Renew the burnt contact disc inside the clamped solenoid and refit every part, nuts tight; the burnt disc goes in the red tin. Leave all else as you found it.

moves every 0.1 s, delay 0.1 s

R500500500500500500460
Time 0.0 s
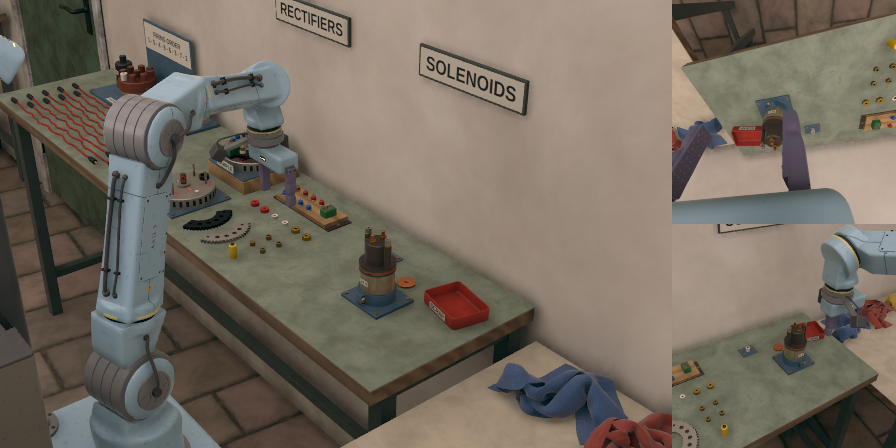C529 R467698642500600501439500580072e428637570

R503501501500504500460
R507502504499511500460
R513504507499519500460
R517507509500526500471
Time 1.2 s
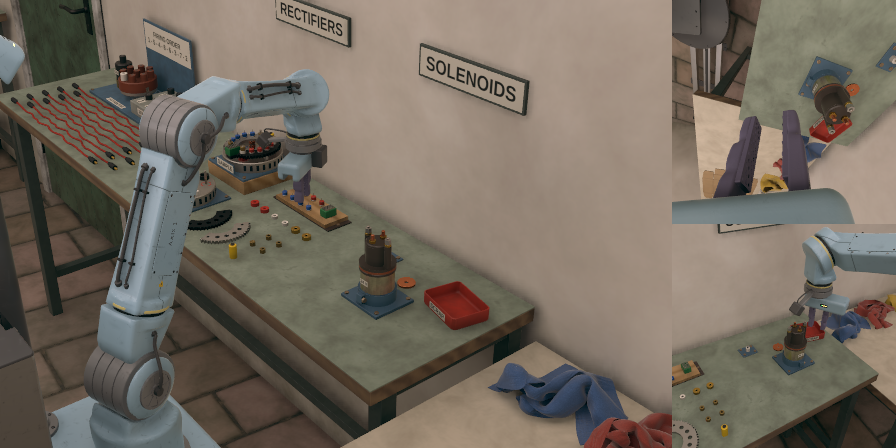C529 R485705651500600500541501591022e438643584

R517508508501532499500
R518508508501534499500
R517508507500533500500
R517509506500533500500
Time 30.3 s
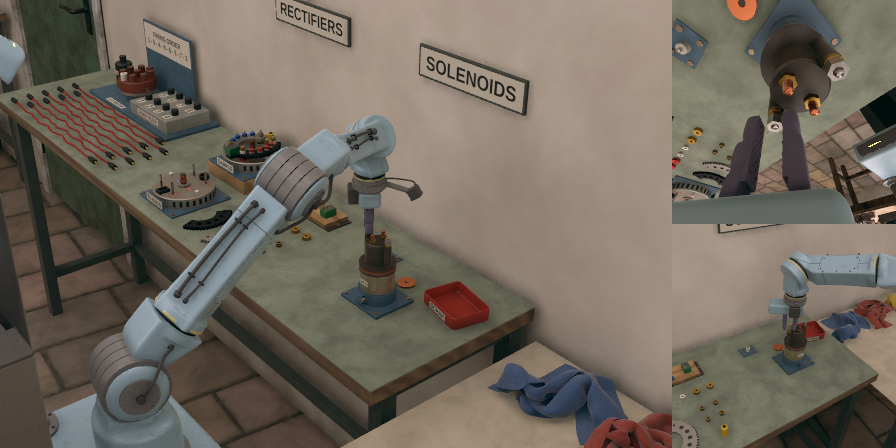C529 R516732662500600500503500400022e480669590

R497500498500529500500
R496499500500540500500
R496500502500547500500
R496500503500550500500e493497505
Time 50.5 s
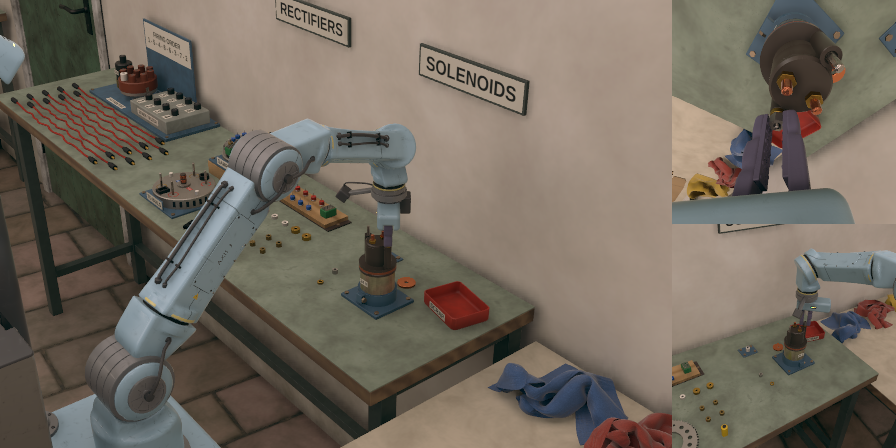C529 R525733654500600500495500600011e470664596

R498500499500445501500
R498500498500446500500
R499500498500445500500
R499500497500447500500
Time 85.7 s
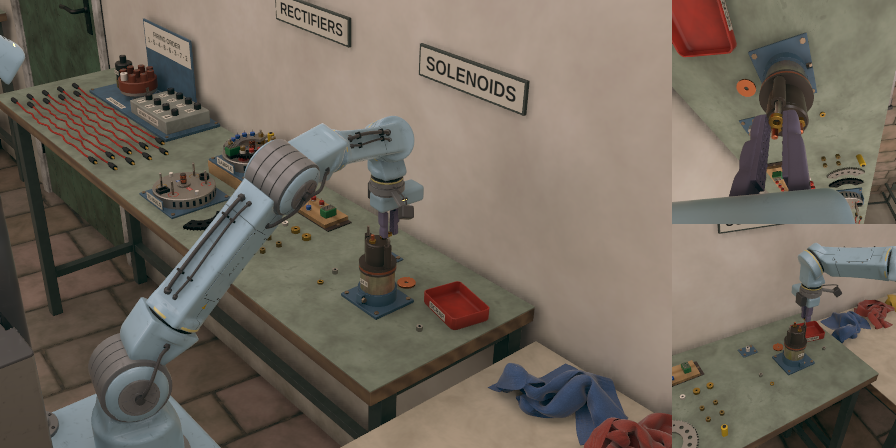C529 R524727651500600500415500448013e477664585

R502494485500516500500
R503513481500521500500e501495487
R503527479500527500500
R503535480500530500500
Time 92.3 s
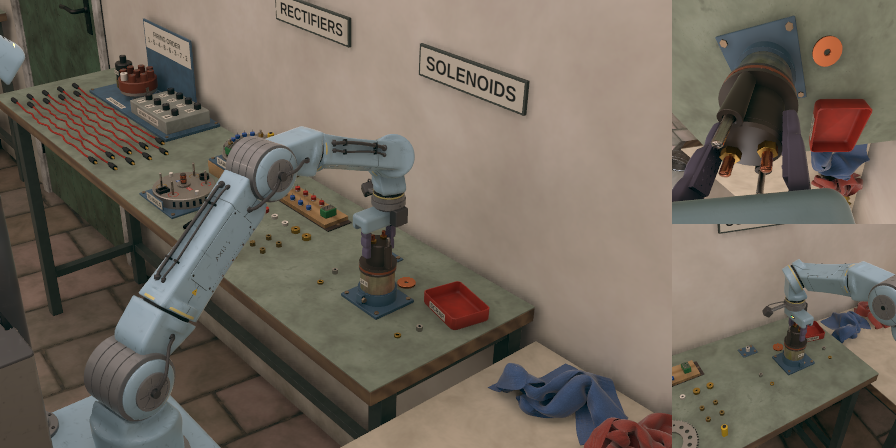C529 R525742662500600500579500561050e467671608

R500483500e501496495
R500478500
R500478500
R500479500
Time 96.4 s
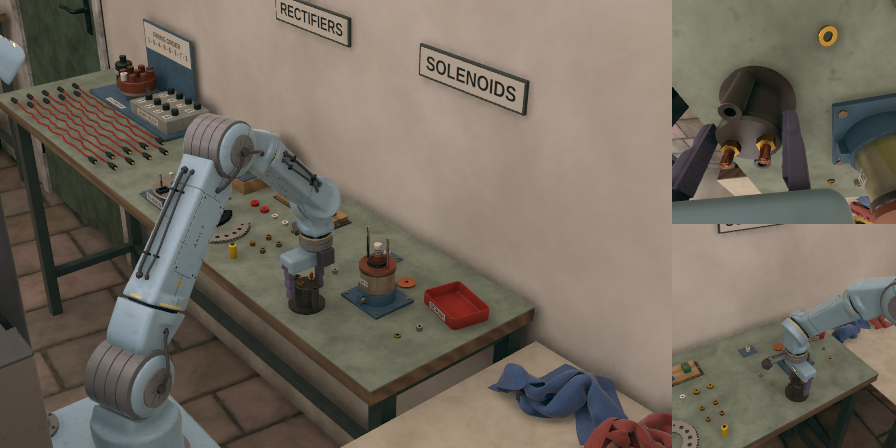C529 R489762659500600500579500561062e450660608

R516460500
R523457501
R531456501
R535457501
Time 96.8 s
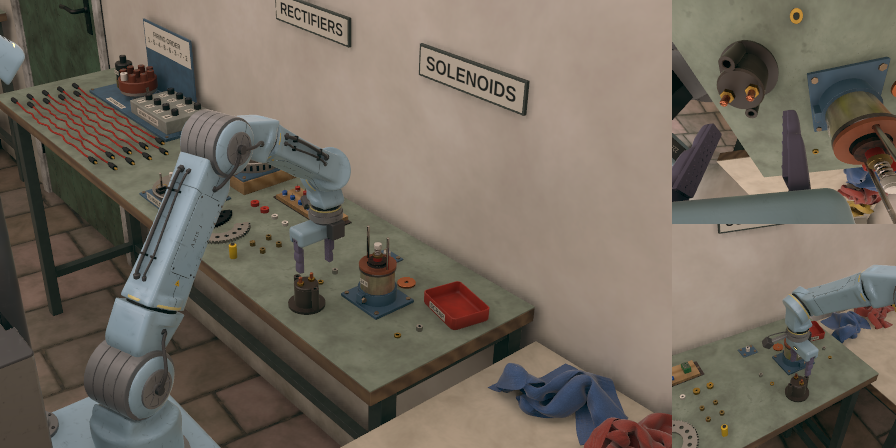C529 R495745659500600500579500561062e450656602

R537461502
R541466502
R539478502
R534492502
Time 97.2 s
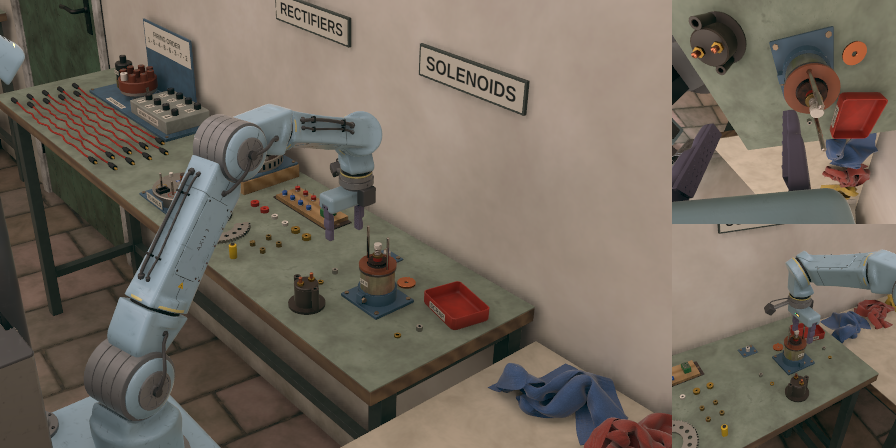C529 R511727660500600500579500561062e456659602

R524506502
R513518501
R505520500
R502515500
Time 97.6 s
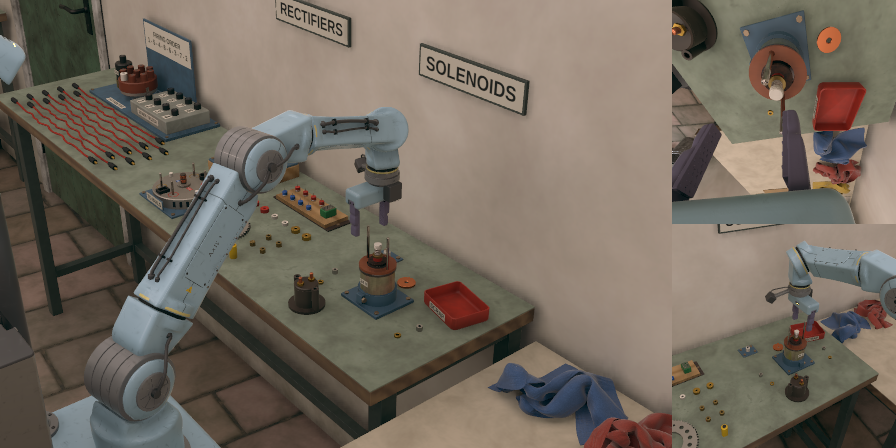C529 R522728660500600500579500561062e463665604

R500508500
hold
R500501500
hold
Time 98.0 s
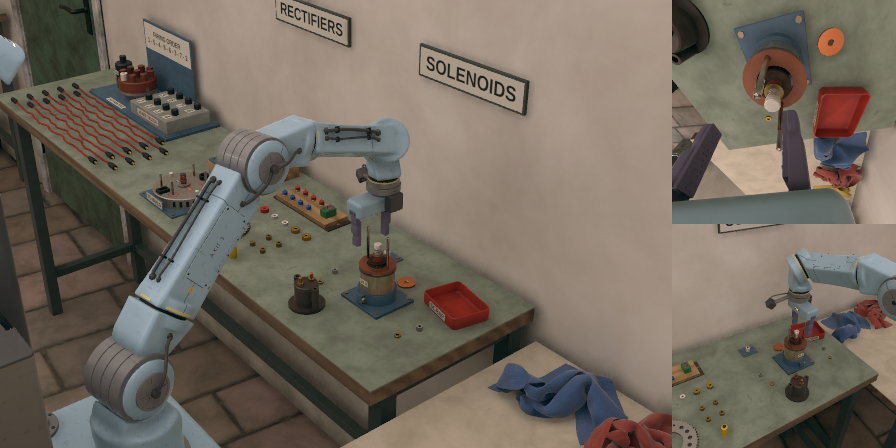C529 R522733660500600500579500561062e464666605

hold
R499506500500500500462
R499512501
R500513501
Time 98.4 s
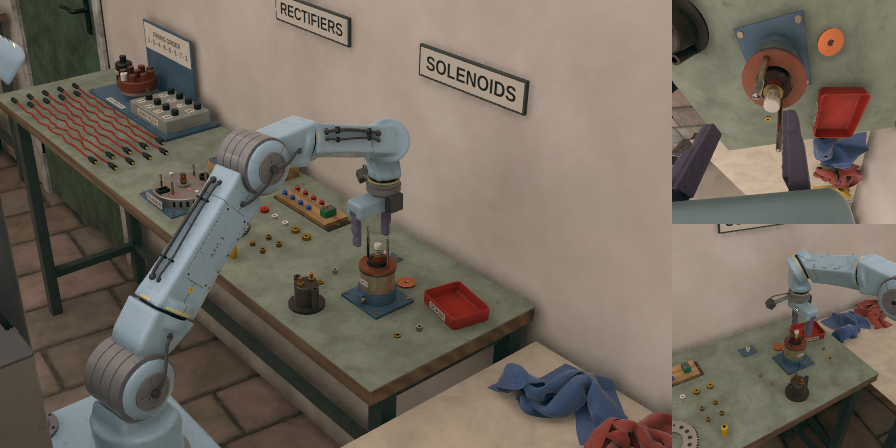C529 R522734660500600500579500561061e464666605

R500509500
R499507499
R498506499
hold
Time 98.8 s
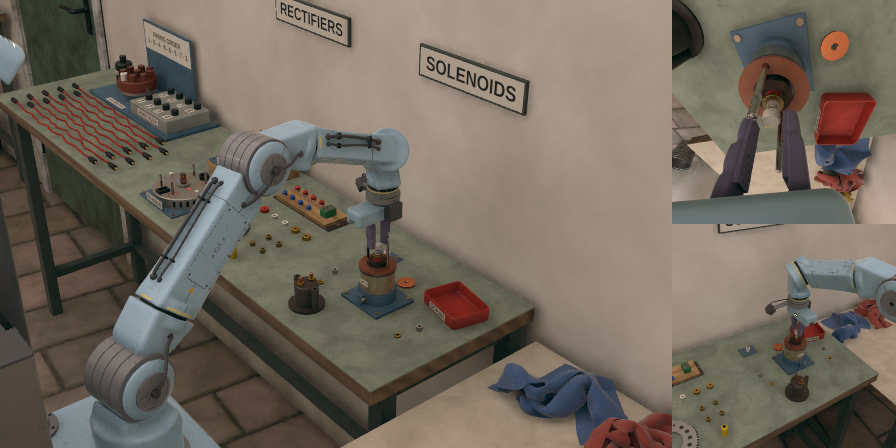C529 R522738660500600500580500561024e465667606

hold
hold
R500500499500500500476
R499500499
hold
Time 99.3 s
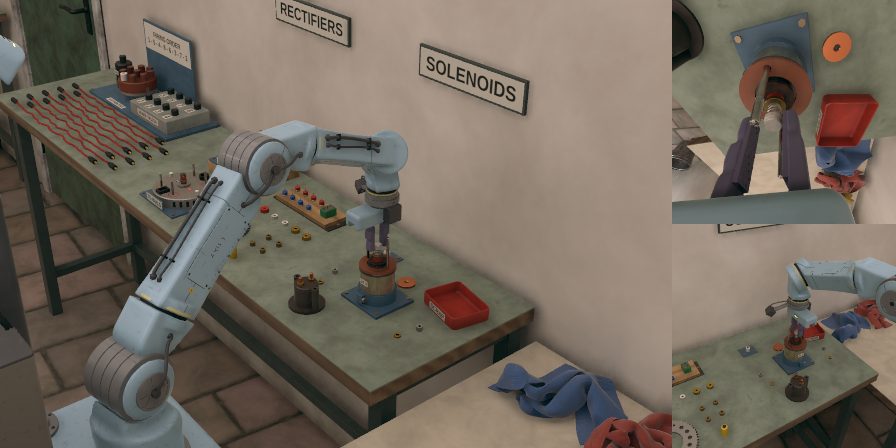C529 R522739660500600500579500561021e464667606

hold
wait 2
R500500500
R499500500
R499499499
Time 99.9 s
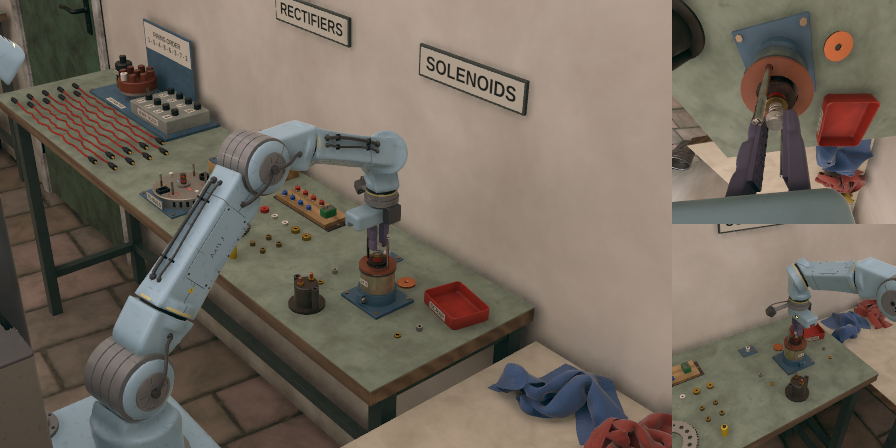C529 R522739660500600500579500561015e464667606

R499498499
R499496499
R499495499
R499493499
R499492499
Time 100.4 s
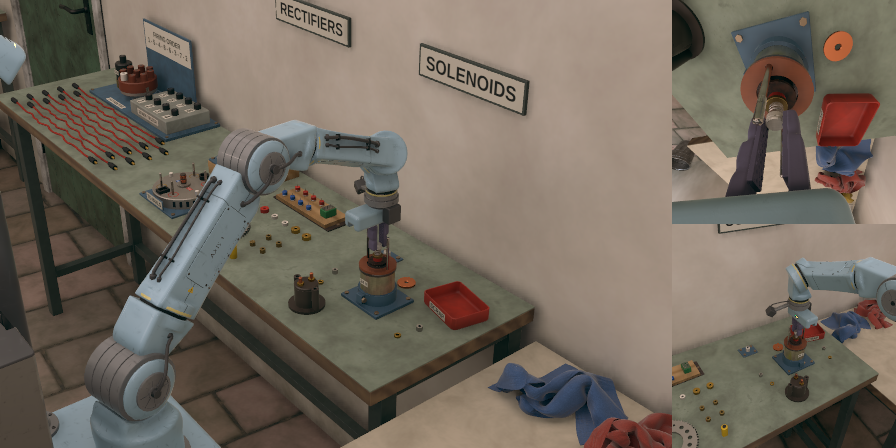C529 R522739660500600500579500561015e464666605

R499494500
R500499500
R500499500
hold
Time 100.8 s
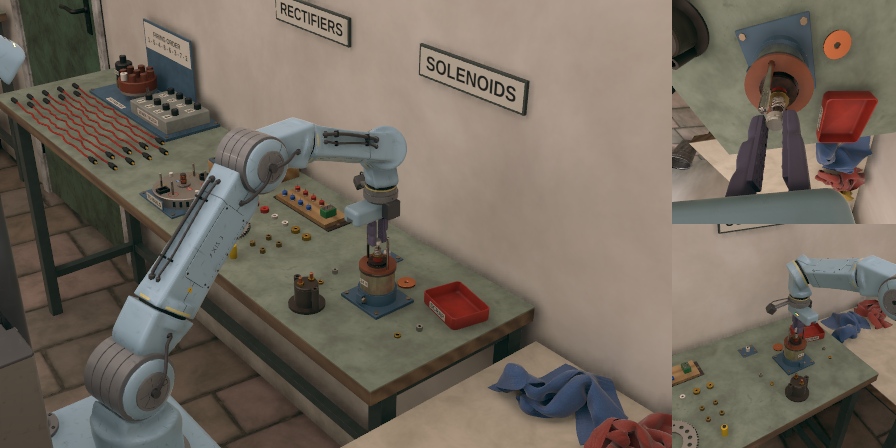C529 R521736659500600500579500561015e463666605

hold
hold
R500490499
R499479498
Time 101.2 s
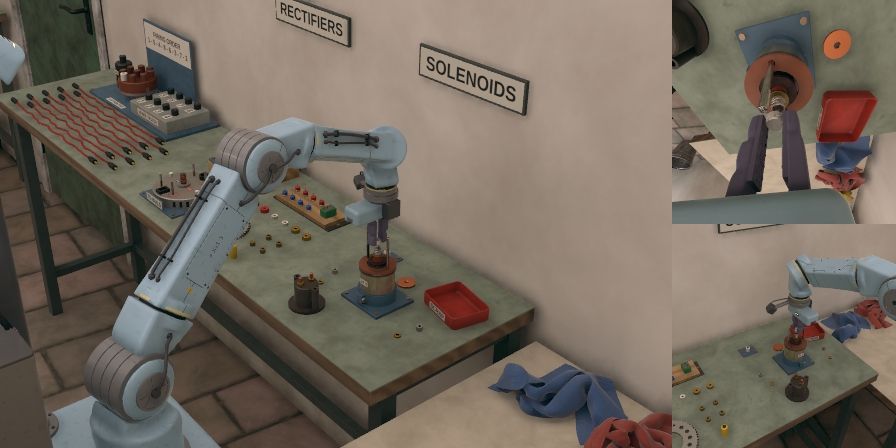C529 R521736659500600500579500561015e464666605

R498474493
R496477487
R494489479
R492504473
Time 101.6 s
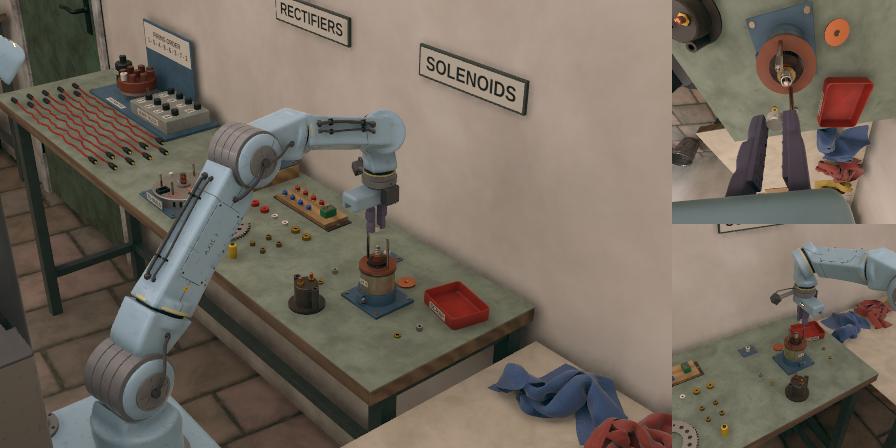C529 R520726655500600500579499561015e461662602

R490521469
R489532466
R490539467
R491541471
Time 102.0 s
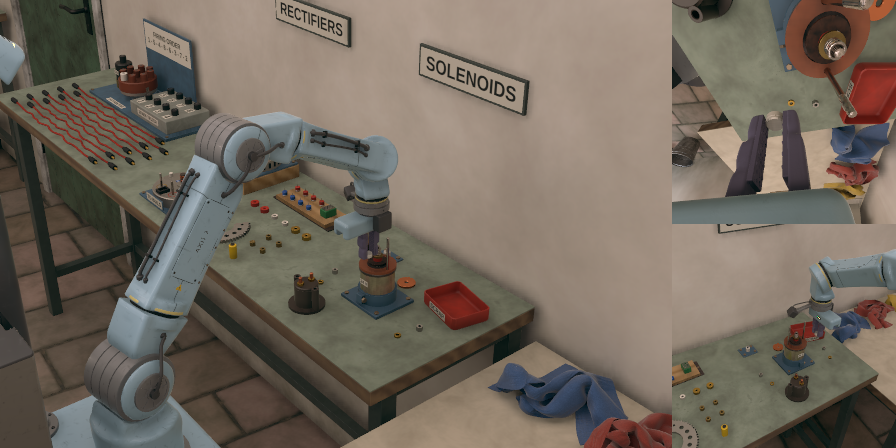C529 R516737642501600500579499561015e457655594

R491544474
R492545476e511504496
R494544479e514507499
R495541484
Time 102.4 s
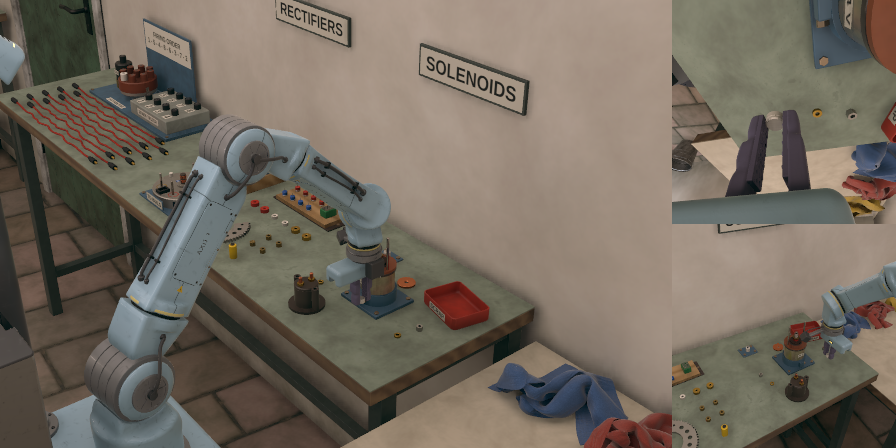C529 R512756631500600500580500561015e459655592

R496533491
R498524495
R500516498
R500509499
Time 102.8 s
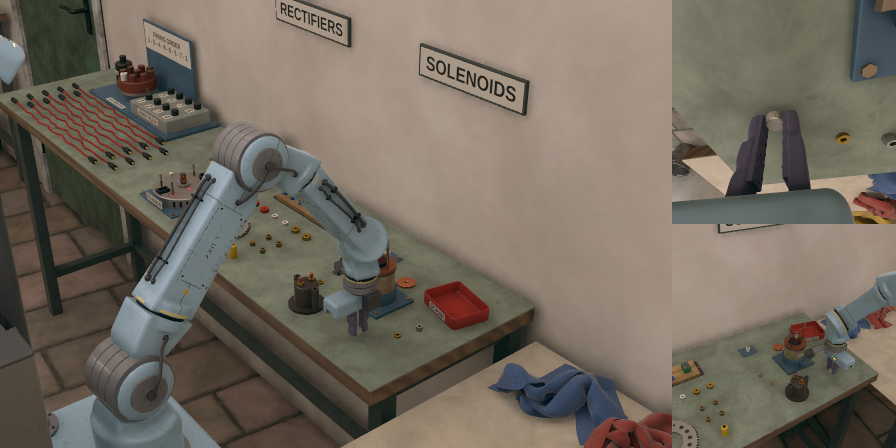C529 R511769627500600500579500561015e464659594

R500505500
hold
R500501500
hold
R500501500500500500510
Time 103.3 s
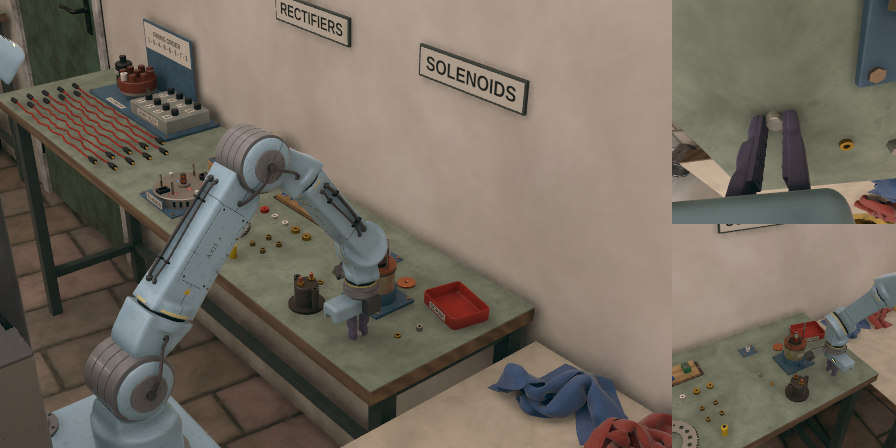C529 R511771627500600500580500561015e465660594

R500501500500500500508
hold
hold
R500498501
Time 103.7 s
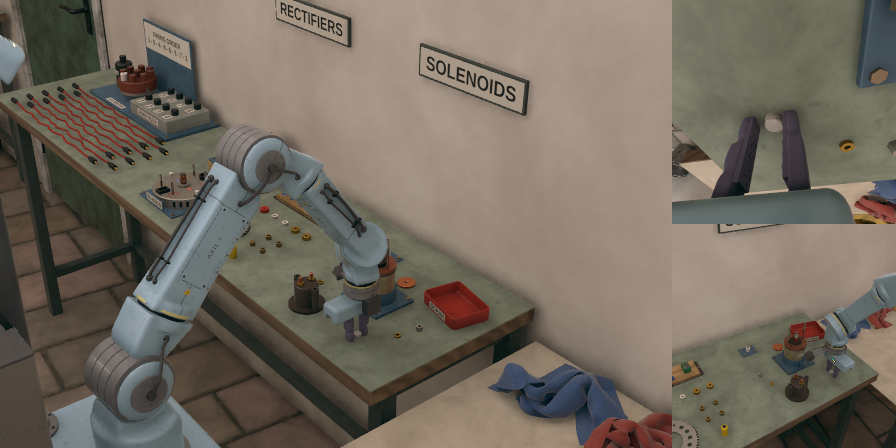C529 R511771627500600500580500561023e465660595

R502491502
R504482505
R505471511
R505462517
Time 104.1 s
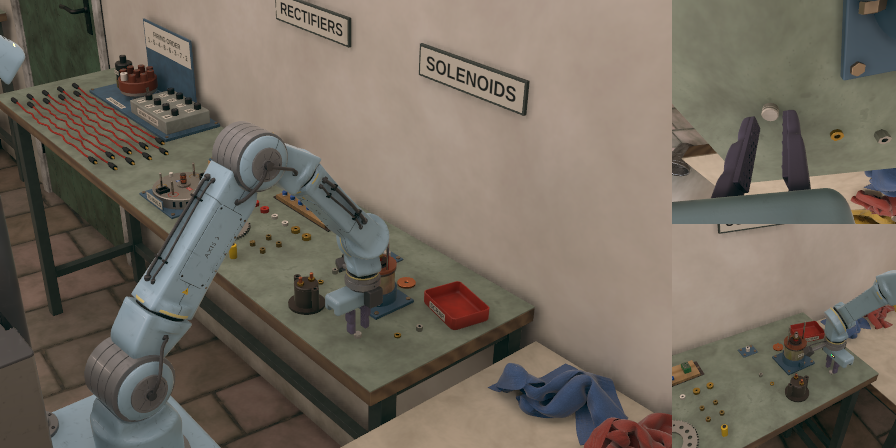C529 R512765628500600500580500561023e464659594

R506455521
R507454523
R508454525
R509455527
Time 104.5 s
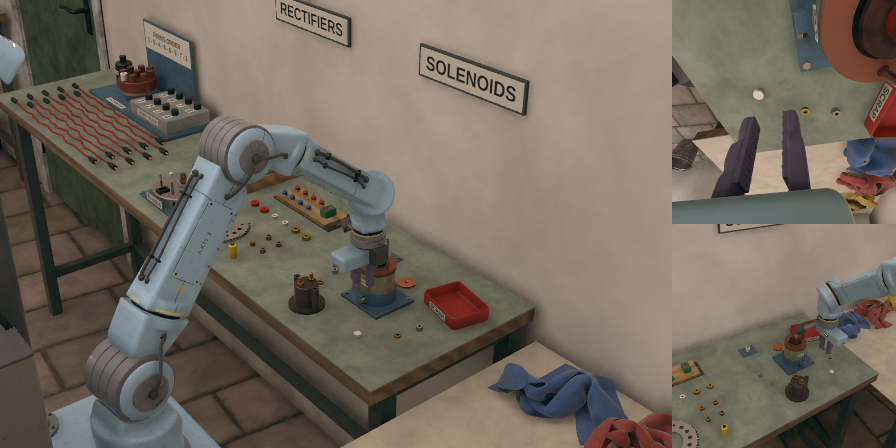C529 R515746637500600500580500561023e459655593

R510456529
R510462529
R509471529
R509482528
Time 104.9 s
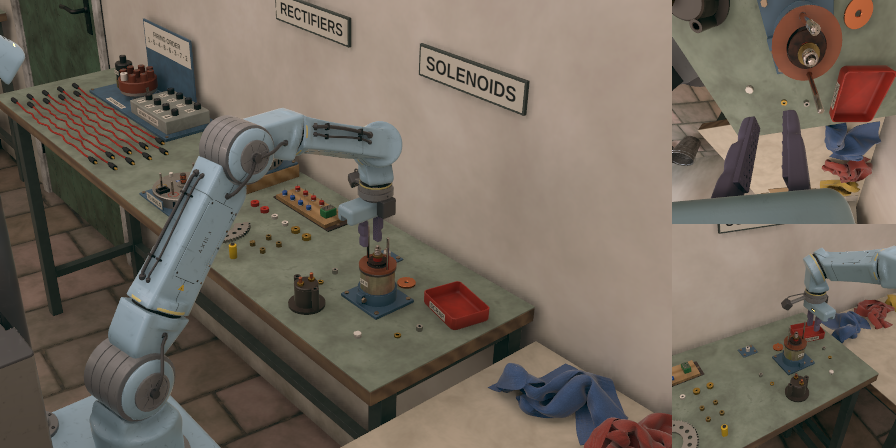C529 R519728650500600500579500561023e458657596

R508501523
R506516519
R504529513
R503534507
